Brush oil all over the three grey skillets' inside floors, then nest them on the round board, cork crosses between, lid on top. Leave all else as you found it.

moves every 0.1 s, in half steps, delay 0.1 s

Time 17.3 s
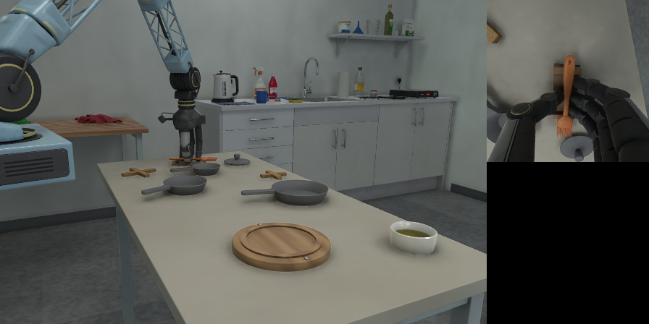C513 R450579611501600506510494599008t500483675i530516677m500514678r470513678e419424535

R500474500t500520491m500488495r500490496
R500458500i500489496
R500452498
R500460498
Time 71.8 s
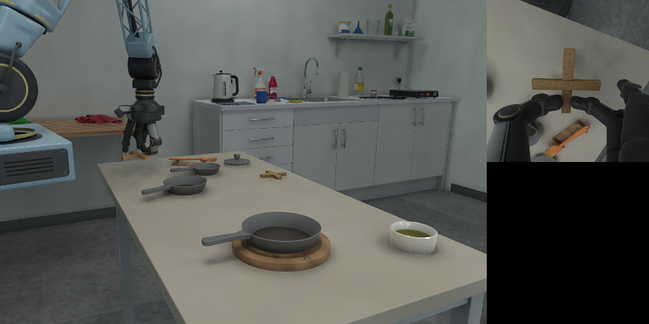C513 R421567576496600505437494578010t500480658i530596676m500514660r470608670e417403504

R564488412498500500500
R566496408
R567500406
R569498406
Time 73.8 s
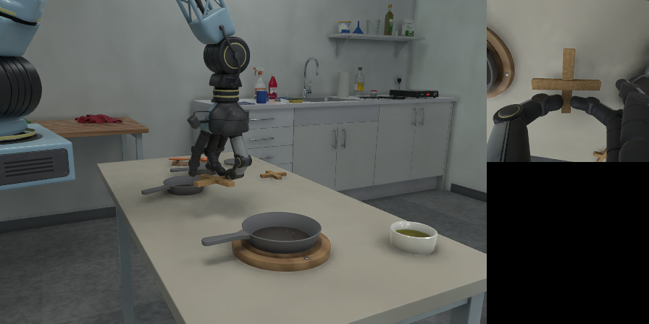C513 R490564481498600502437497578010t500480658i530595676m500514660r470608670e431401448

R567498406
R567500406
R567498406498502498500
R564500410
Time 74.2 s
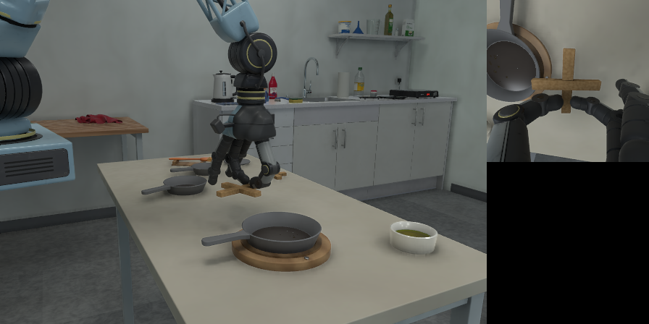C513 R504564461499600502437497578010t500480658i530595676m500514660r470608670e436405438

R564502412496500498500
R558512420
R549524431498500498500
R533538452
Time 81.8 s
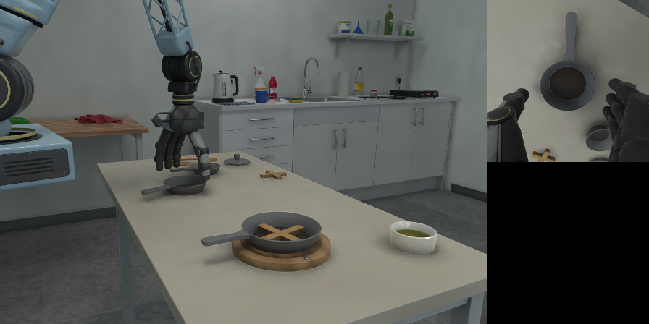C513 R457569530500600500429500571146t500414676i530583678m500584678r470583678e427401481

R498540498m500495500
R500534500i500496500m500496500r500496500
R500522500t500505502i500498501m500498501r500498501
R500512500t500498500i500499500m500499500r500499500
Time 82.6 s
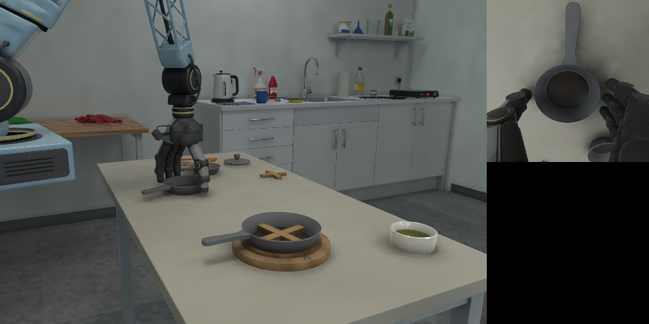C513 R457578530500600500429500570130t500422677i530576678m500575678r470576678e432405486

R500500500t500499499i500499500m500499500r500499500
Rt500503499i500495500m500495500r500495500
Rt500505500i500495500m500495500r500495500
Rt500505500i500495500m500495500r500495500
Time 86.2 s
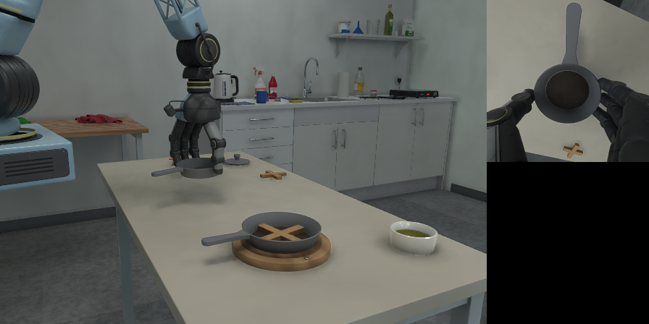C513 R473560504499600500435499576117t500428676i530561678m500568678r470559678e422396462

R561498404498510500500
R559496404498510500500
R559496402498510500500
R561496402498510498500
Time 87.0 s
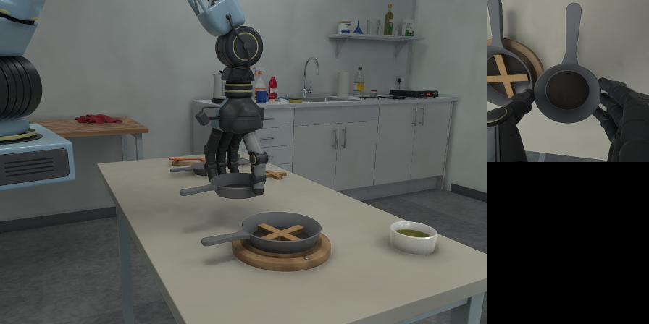C513 R498560464499600500447499584117t500428676i530561678m500568678r470559678e430401444

R559498404498510500500
R556500408498510500500
R552506413498508500500
R541516427498506500500
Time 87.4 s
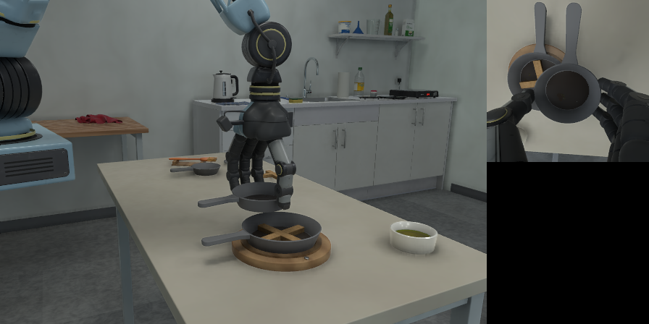C513 R510561444499600501453499588117t500428676i530561678m500568678r470559678e435405435

R532524446498506498500
R518528471
R507526490
R500518500
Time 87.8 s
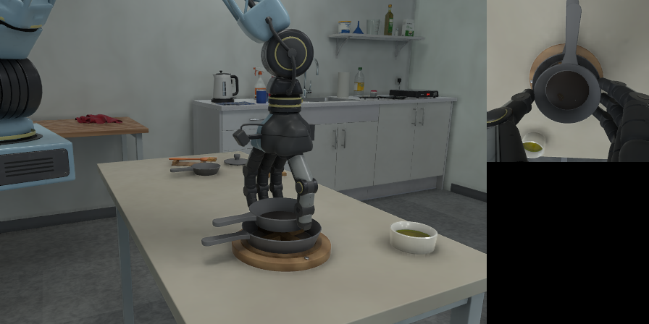C513 R516566434500600500456499590117t500428676i530561678m500568678r470559678e441410431

R498510504
hold
hold
R500496500
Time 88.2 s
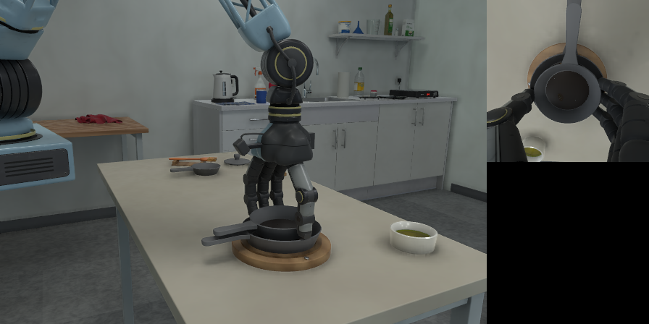C513 R515569435500600500456500590117t500428676i530561678m500568678r470559678e442411431

hold
hold
hold
R500500500t500521501i500488500m500490501r500489500
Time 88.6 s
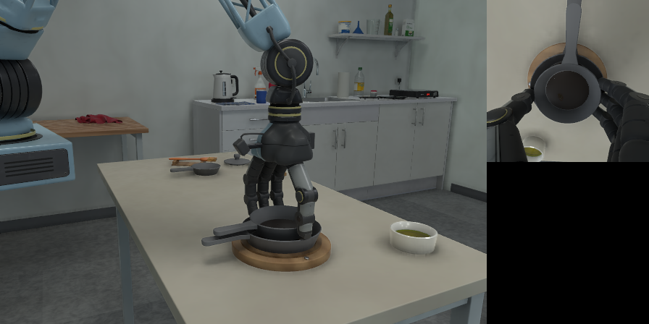C513 R515569435500600500456500590117t500428676i530561678m500568678r470559678e442411431

Rt500507501i500496500m500497500r500496500
Rt500499500i500501500m500501500r500501500
hold
Ri500501500m500501500r500501500
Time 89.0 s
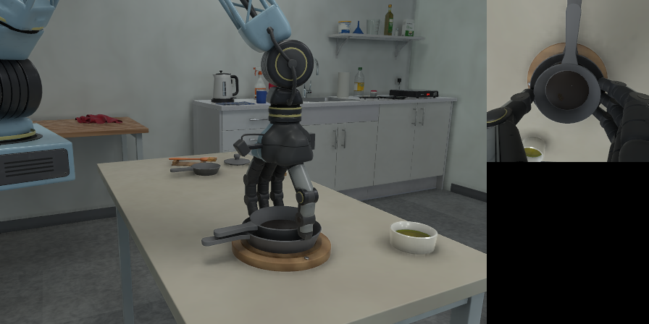C513 R516569435500600500456500590120t500426675i530562678m500569678r470560678e442411431

Rt500499500i500501500m500501500r500501500
Rt500497500i500503500m500503500r500503500
Rt500496500i500504500m500505500r500505500
Ri500504500
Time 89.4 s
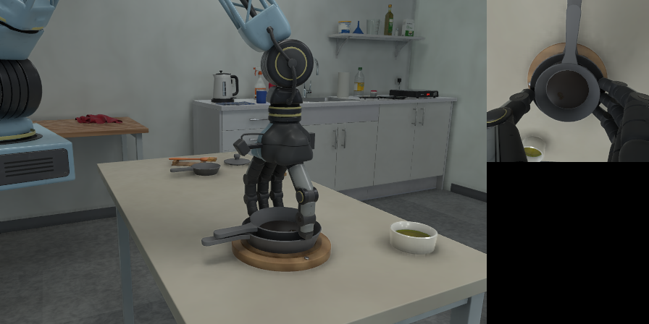C513 R516569435500600500456500590123t500424675i530564678m500571678r470563678e442411431

Rt500499500m500501500
R500496500t500504500i500503500m500498500r500504500
R498482500t500505500m500497500r500504500
R498466500t500505500m500497500r500503500
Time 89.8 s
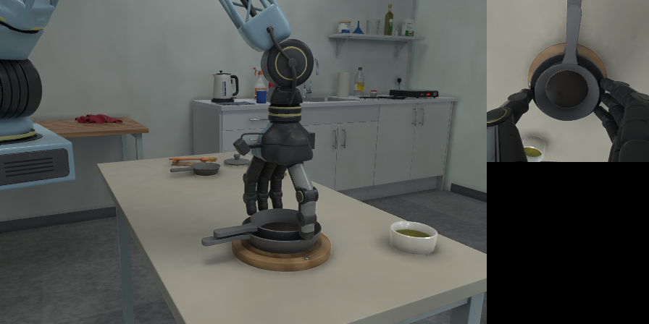C513 R515568435500600500456500590125t500424675i530567678m500573678r470567678e441410431

R500456500m500497500
R500456500
R500470500t500502500
R500484500
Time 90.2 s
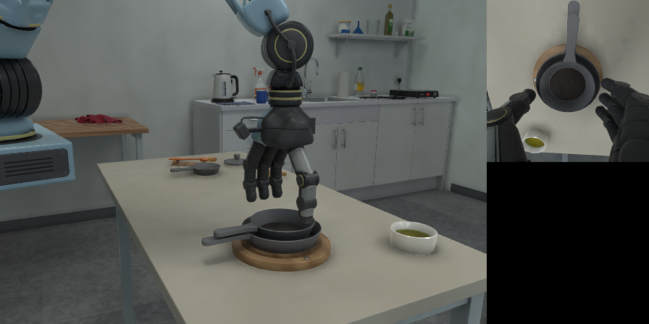C513 R515561435500600500456500590119t500427675i530568678m500570678r470568678e437407432

hold
hold
hold
Rt500499501i500504500m500501500r500504500
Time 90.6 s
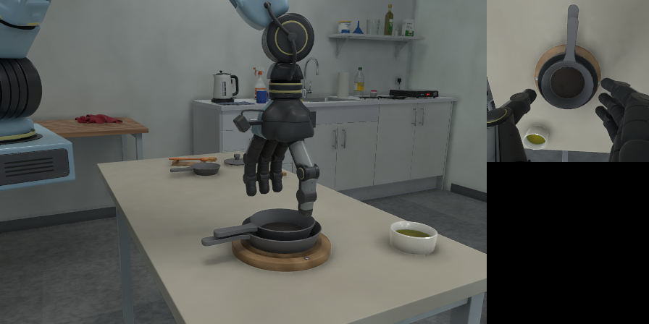C513 R515559434500600500456500590118t500429675i530568678m500570678r470568678e435406432

Rt500493502i500518498m500506501r500518498
Rt500488502i500538491m500513501r500538491
Rt500485501i500541487m500517500r500543485
Rt500486500i500537483m500515500r500537483
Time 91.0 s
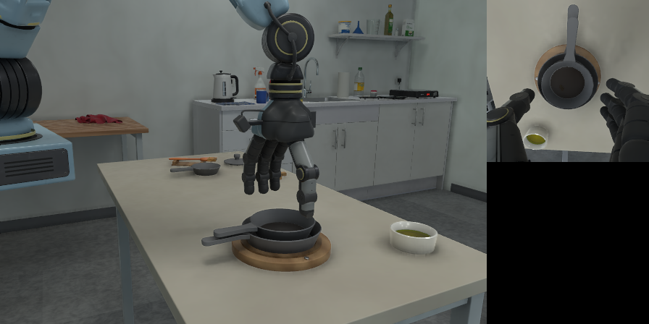C513 R516559435500600500456500590135t500421677i530593675m500579679r470594675e435406432

Ri500522486m500509499r500522486
Rt500493499i500513490r500512491
Rt500497499
Rt500498499i500505496r500505496
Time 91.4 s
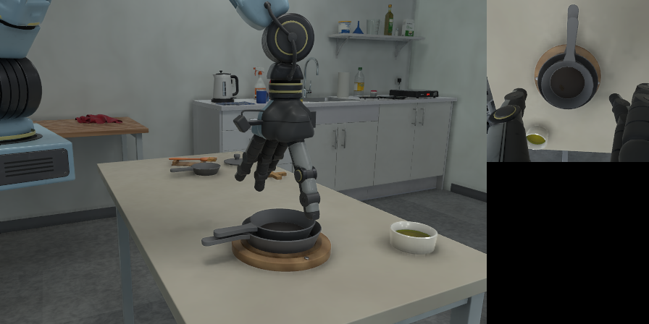C513 R516559435500600500456500590152t500408677i530620661m500591678r470621660e435406432

R499500512t500503499i500504496m500496500r500503497
R502502530t500506499m500493500
R506504559t500509500m500490500r500501499
R508506585502502500500t500510500m500490500
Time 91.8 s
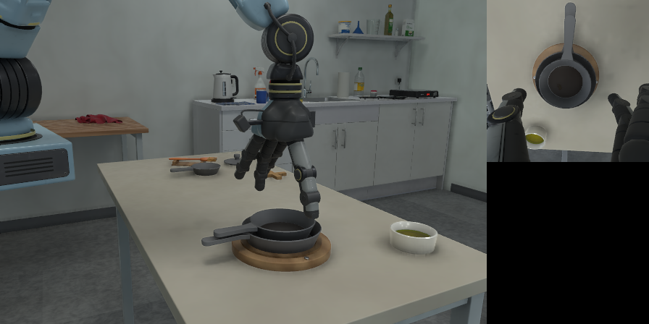C513 R516559439500600500456500590150t500412676i530624657m500585678r470624658e437406435

R509506605t500511500m500490500
R510506611502502502500t500509500m500489500
R512506613502502502500t500507500m500489500
R512508613502502500500t500506500m500489500
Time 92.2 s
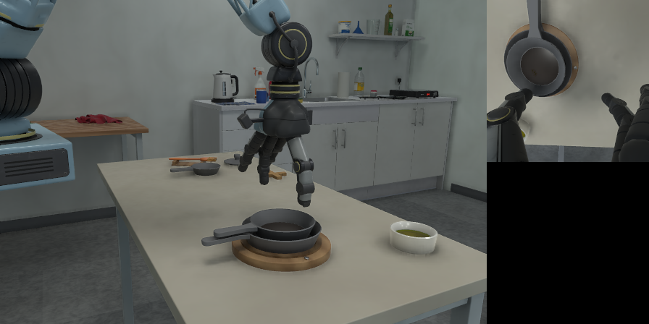C513 R518560460499600501457499590125t500424676i530625657m500572678r470625657e441408444

R510508613502502500500t500506500m500489500
R508506615502502500500t500507500m500488500
R510506613502502500500t500508499m500488500
R510506613502502500500t500508499m500488500
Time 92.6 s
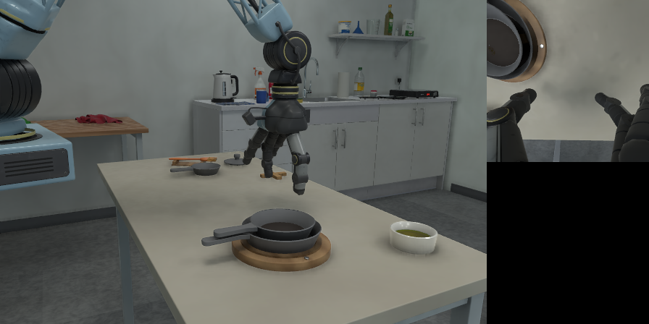C513 R520562483499600502459498591105t500430676i530625657m500559678r470625657e446410455

R510508613502502500500t500509499m500489498
R512508613502502500500t500509500m500489493
R510508613502502500500t500509500m500488488
R510508613504502500500t500510500m500489485
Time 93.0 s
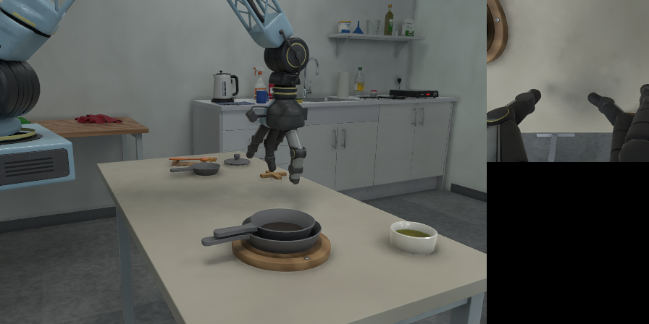C513 R522563507498600502460497592081t500440676i530625657m500544674r470625657e452415466

R510506611t500510500m500490488
R510506611502502500500t500510498m500490493
R510506613502502500500t500510492m500491497
R510508613502502500500t500511487m500497499
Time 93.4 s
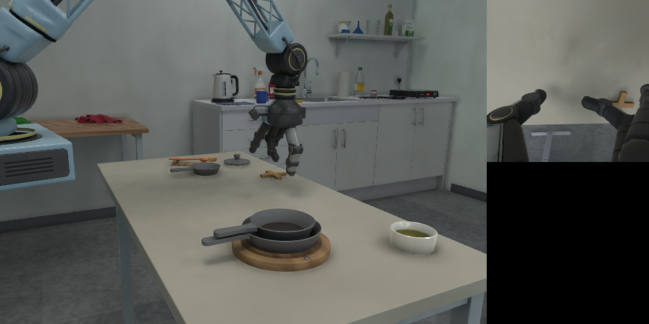C513 R525565530498600503462496592057t500450675i530625657m500531660r470625657e457421478

R510508611502502500500t500511484m500496500
R510508613502502498500t500511488
R510510611504502498500t500509493
R509514607502502500500t500507498
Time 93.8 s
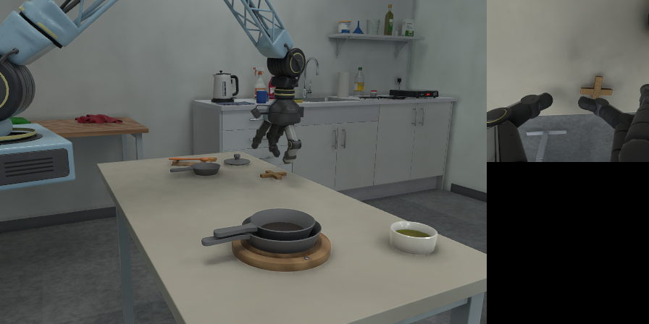C513 R527567554498600504463495593038t500465659i530625657m500527660r470625657e461428491

R508522589502502500500t500506500
R505534569t500497503i500498502m500494497r500498502
R503532538502502498500t500503501i500501500m500499500r500499500
R503522516t500502500
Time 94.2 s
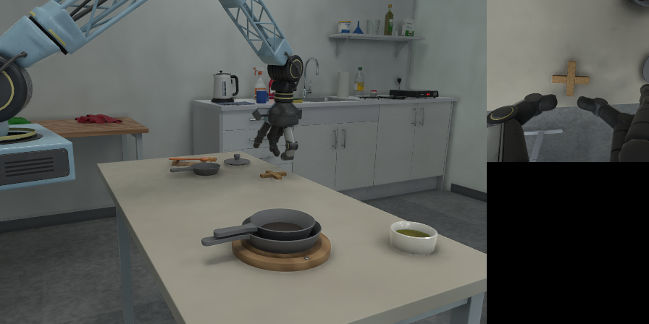C513 R528572571497600505464494593031t500469658i530624657m500524659r470624657e464437501

R502510502m500503501
Rr500505496
Rr500505496
hold
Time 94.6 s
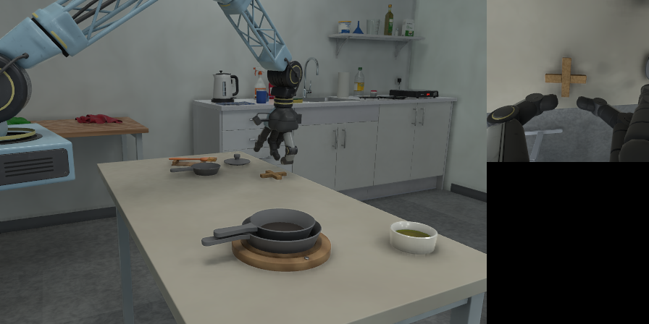C513 R529574572498600506465494593031t500472658i530625656m500525660r470621661e464438501

Rr500503497
R500510500
R500528498
R500542498
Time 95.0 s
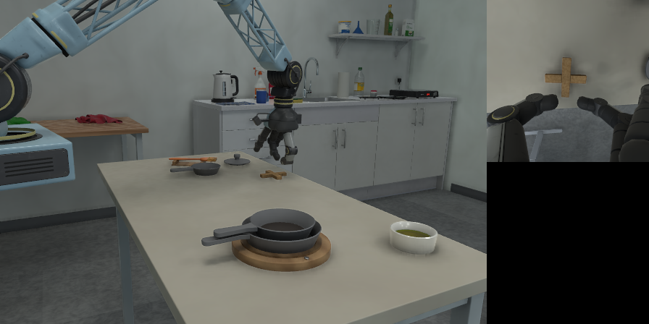C513 R529575572498600506465494593031t500472658i530625656m500526660r470624657e465438501

R500544498
R500534500
R500522500
R500510500
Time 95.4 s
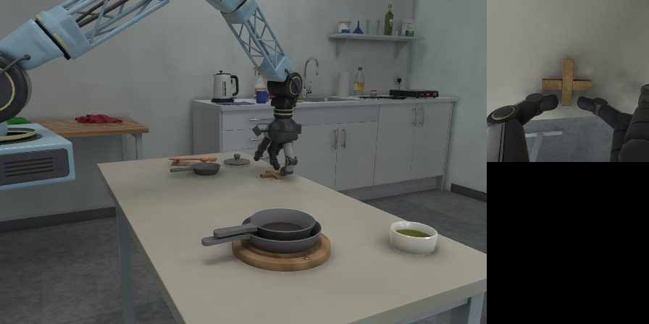C513 R529584571498600506465494593031t500472658i530625656m500526660r470625657e468443503

R500502498
hold
hold
hold
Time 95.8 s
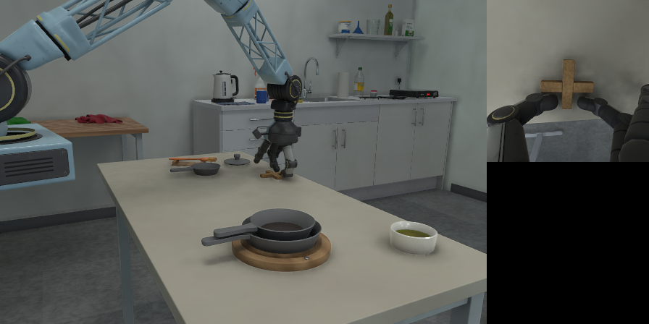C513 R529584571498600506465494593031t500472658i530625656m500526660r470625657e468443503

Rt500504500m500497500
Rt500505500m500495500
hold
Rt500504500m500495500
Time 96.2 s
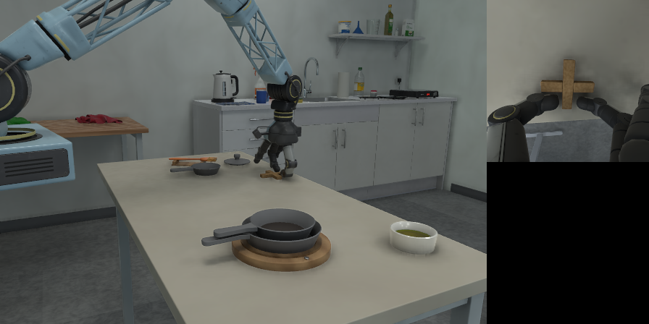C513 R529584571498600506465494593025t500475658i530625656m500523660r470625657e468443503

Rt500503500m500495500
Rt500503500m500495500
Rt500503500m500495500
Rt500504500m500495500
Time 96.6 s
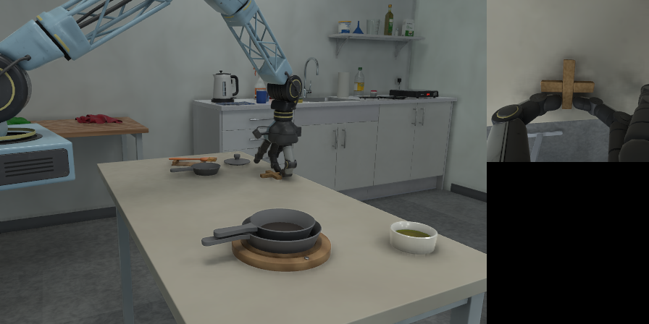C513 R529584571498600506465494593017t500478658i530625656m500518660r470625657e468443503

Rt500504499m500495500
Rt500500499i500499501m500499499r500499501
Rt500502498i500496504m500496497r500496504
Ri500493506r500493506
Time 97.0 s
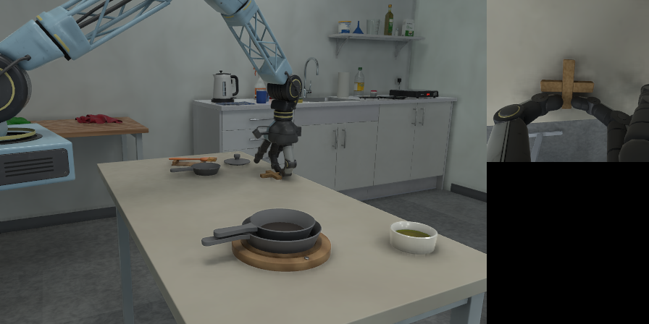C513 R529584571498600506465494593012t500480658i530625656m500515661r470625657e468443503

R500492500t500503498i500493506m500495498r500493506
R500474500t500503499i500494505
R500456500i500494504r500494504
R498448500t500504499i500494504m500495498r500493505
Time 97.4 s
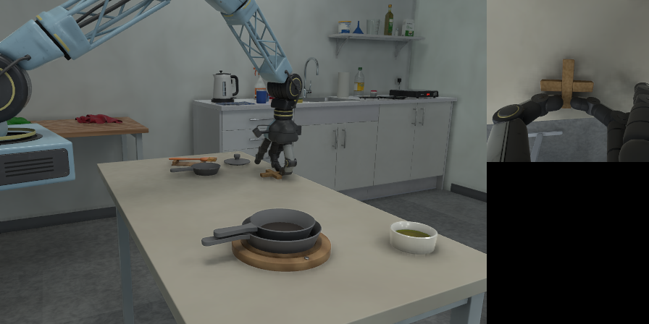C513 R529581571498600506465494593011t500480658i530618663m500514659r470618663e466440502

R500456500i500493505m500493497r500492506
R500474500t500505498i500492505m500492497r500492505
R500490500i500492505r500492505
Rt500506497i500492505m500492496r500493504
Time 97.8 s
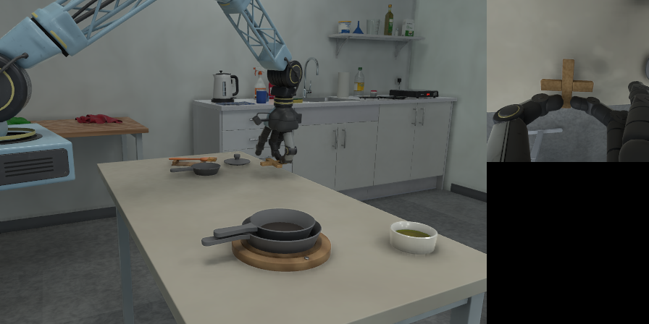C513 R529573571498600506465494593010t500480658i530611668m500514660r470610668e464437501

Ri500492505m500491496r500492504
Ri500492504r500493504
hold
R500490500r500494502
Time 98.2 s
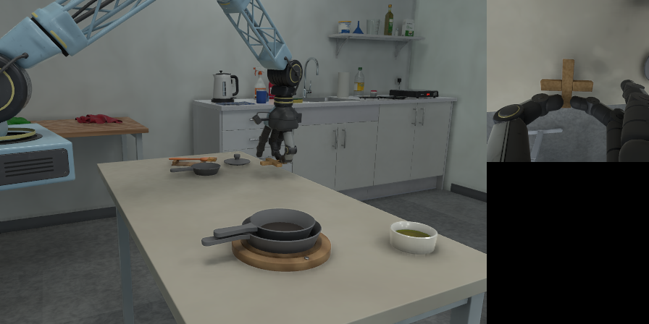C513 R529573571498600506465494593010t500480658i530599674m500514660r470600674e464437501

R500472500i500496501r500497501
R499458484i500497501r500497501
R499454460
R497464430
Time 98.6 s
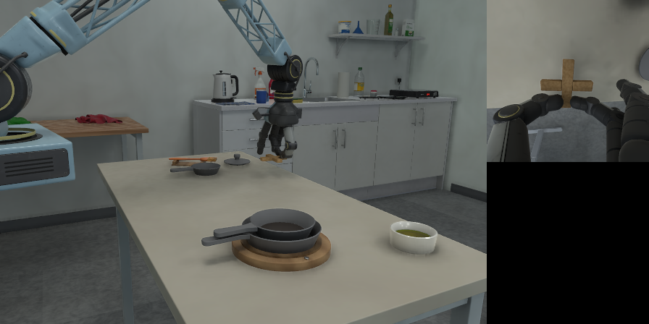C513 R529567569498600506465494593010t500480658i530595676m500514661r470596676e462432497

R496476408500500498500
R495488393
R496494387
R494496385498500500500
